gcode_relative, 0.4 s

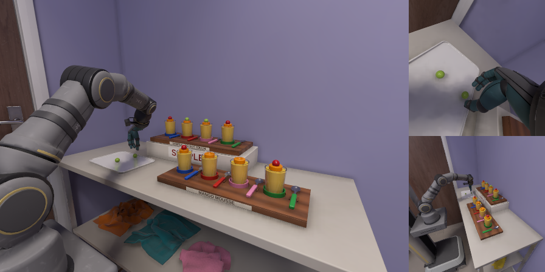R 538 287 57, -1 -1 -100, 26 97 -1, 33, tips 13 17 105, 20 63 106, 6 62 105. Base. Camera -1 -400 283, 84 50 -21, 52 -86 0

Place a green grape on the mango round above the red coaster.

G91 G1 X1.0 Y4.1 Z-8.0
